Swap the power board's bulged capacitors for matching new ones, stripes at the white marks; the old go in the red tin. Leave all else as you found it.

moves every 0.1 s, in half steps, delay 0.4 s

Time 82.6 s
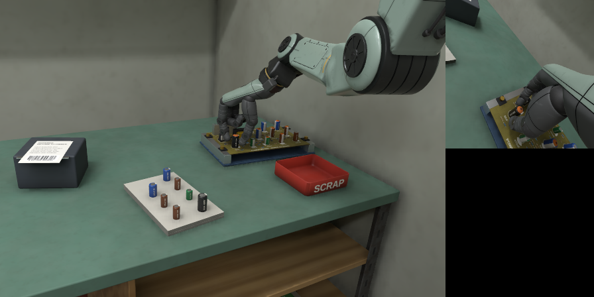C522 R512584476496600502416496554012t519534648i521579650m508552590r487548580e557516379

R500502500
Rt500504500
Rt500504500i500496500
Rt500499500
R500498500i500496500
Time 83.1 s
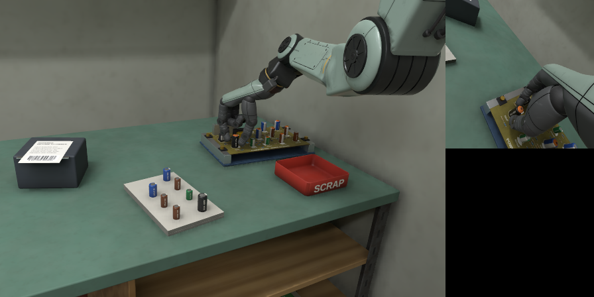C522 R512585476496600502416496554007t519538649i521576650m508552590r487548580e557516379

R500484500t500505499i500497499m500500499r500500499
R501464498t501511497i501494498m500500496r500500497
R511442489500502500500t502515496i502491497r500500496
R526432478500506500500i502490496m500500496
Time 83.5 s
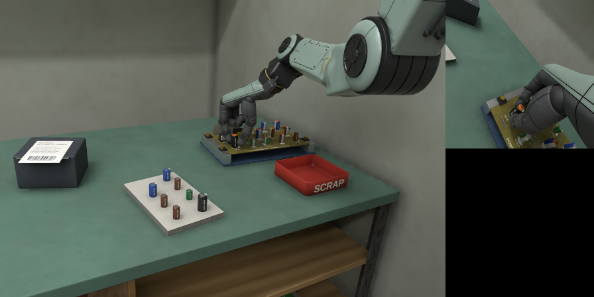C522 R512585476496600502416496554006t519537649i521573650m508552590r487548580e557516379

R550452458500510500500t501512497i502489497m500500496r500500497
R570478440498514499500m500500496r500500497
R578496430497518501500i501489497m500500496r500500497
R579500428498518499500i501488496m500500496r500501497
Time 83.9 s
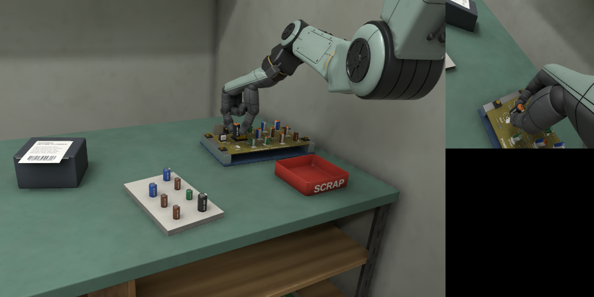C522 R515573474496600503417495556002t520541648i522573650m508553586r487548576e559519375

R578504430498516499500m500500496r500501497
R580508431498516499500
R574522435498516499500m500501497r500501497
R565538442498514499500
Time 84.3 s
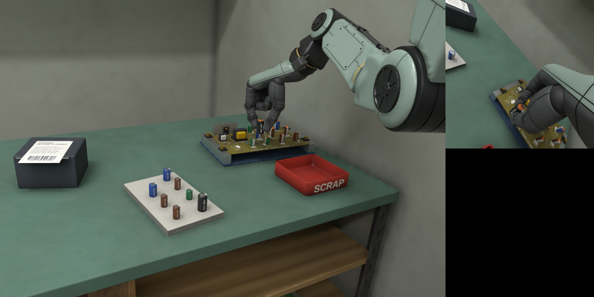C522 R531570460496600504425495566002t520541648i521573650m508553581r487549572e564525356

R546548461498510499500
R526546478499506497500m500500499r500502499
R510528491
hold
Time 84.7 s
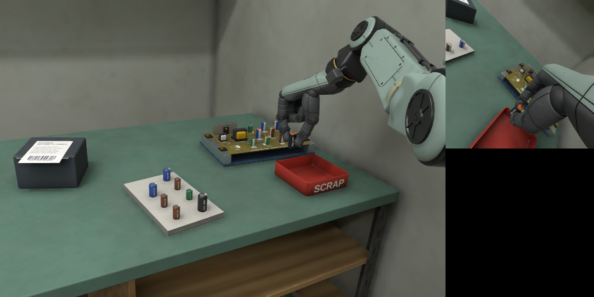C522 R547574446496600504433495574003t520541648i521572650m508554577r486550569e565527339

R500500500
hold
R500504500t501509497i501492497
R498522504t500503499i500497499
